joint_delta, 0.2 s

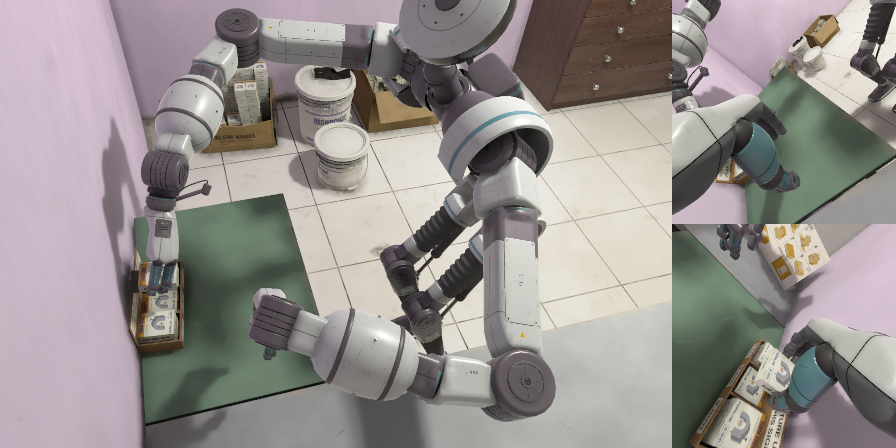R joints 123 24 -103 86 93 -38 -26, 839 88 945, 32 -5 -95, 15 99 0, 62, tips 22 16 153, 30 98 154, 6 99 155. L joints 73 65 -39 107 105 -78 -70, 635 317 942, 18 -3 -98, 15 99 0, 75, tips 21 -10 154, 29 -106 155, 6 -106 155. Torso joints 420. Base. Camera 728 979 2036, -23 -63 -74, -95 31 3

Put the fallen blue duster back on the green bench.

R472492515465536486445485t501513499i500492499m500495499 L500500500500500500500499t500500500i500500500m500500500 B500500500
